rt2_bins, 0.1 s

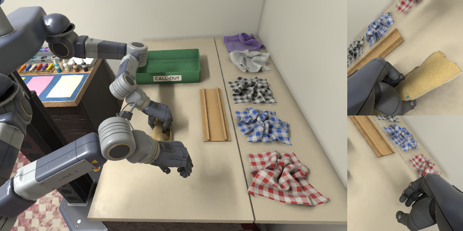R 551 -303 108, 0 0 -100, 91 42 0, 17, tips 15 31 124, 21 63 125, 4 62 126, -13 63 122, -28 64 109. L 495 -77 14, 0 0 -100, -100 2 0, 6, tips 17 -24 124, 24 -47 125, 4 -44 124, -12 -53 120, -28 -51 109. Base. Camera 602 -637 641, -7 71 -70, 100 4 -7

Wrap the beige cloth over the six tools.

0 128 128 128 128 128 128 210 128 128 128 128 128 128 128 128 128 128 128 128 128 128 128 128 128 128 128 128 128 255 128 128 128 128 128 128 128 128 128 128 128 128 128 128 128 128 128 128
